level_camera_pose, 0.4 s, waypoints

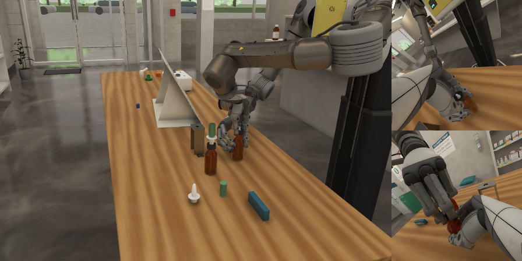R 145 446 976, 26 48 -84, -95 0 -30, 31, tips 14 25 134, 26 71 135, 7 73 135, -11 71 131. L 146 391 976, 4 100 0, -50 2 -87, 18, tips 15 -31 134, 27 -67 135, 6 -65 134, -11 -47 60. Base. Camera 500, 1 38 93, 100 -1 0
R536611494526548416405500470031t500500500i500500500m500500500r500500500 L536598494504600500450502413018t500500500i500500500m500500500r500500500 B500500500

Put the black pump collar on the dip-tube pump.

R536612494527548416405500470016t502533489i498484495m500489497r500496499 L537599494502600497402501480004t500480494i497512496m500506498r500501500
